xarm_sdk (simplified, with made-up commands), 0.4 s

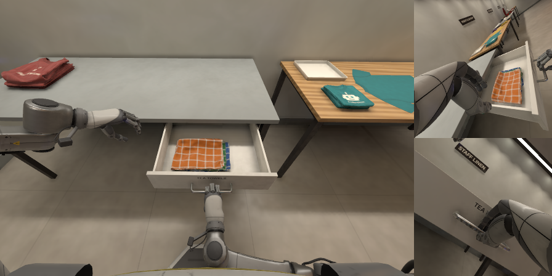R 401 -11 693, 72 0 -70, 70 0 72, 6, tips 17 40 134, 24 63 135, 7 63 135, -12 63 131. L 529 290 929, 17 -24 -96, -53 79 -30, 37, tips 14 -24 135, 25 -77 136, 7 -77 135, -12 -77 131. Base. Head 0 49. Camera 130 2 1364, 66 0 -75, 0 -100 0
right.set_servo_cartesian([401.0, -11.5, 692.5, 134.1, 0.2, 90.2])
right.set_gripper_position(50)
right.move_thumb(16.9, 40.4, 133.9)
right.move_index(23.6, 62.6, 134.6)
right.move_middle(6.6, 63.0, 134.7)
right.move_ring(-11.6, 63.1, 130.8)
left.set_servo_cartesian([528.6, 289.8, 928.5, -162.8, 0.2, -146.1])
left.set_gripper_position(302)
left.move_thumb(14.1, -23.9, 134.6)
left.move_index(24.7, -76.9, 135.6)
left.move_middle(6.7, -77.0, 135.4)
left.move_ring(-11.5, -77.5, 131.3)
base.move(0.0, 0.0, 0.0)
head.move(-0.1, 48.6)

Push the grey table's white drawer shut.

right.set_servo_cartesian([443.5, -12.0, 692.9, 134.1, 0.1, 90.1])
right.set_gripper_position(0)
right.move_thumb(19.9, 66.4, 121.8)
right.move_index(22.1, 48.3, 128.9)
right.move_middle(6.0, 55.9, 131.8)
right.move_ring(-11.6, 60.4, 130.0)
left.set_servo_cartesian([529.0, 289.9, 928.2, -162.8, 0.2, -146.1])
left.set_gripper_position(305)
left.move_thumb(14.7, -23.9, 134.7)
left.move_middle(6.7, -77.7, 135.1)
left.move_ring(-11.5, -77.7, 130.9)
base.move(-0.1, 0.0, 0.0)
head.move(0.0, 48.6)
